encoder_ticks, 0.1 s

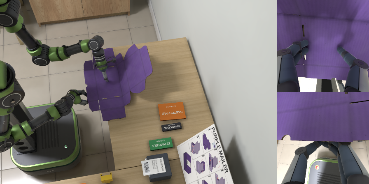R joints -26 -30 117 51 -43 70, 383 -25 734, 66 21 -72, 14 -98 -15, 0, tips 0 -4 144, 12 5 146, -12 4 146. L joints -10 6 109 37 -98 107, 508 88 800, 14 2 -99, -1 -100 -2, 77, tips 0 48 145, 12 -46 147, -12 -47 146. Torso joints 539. Base. Camera 475 -935 2434, 11 46 -88, 98 -19 2
1754,1707,3384,2631,1562,2842,0,0,-4,144,12,5,146,-12,4,146,1940,2117,3287,2473,931,3263,77,0,48,145,12,-46,147,-12,-47,146,539,0,0,2048

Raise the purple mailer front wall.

1739,1692,3466,2568,1528,2930,0,0,-4,144,12,5,146,-12,4,146,1938,2109,3274,2466,949,3260,74,0,48,146,12,-46,147,-12,-40,147,538,0,0,2048
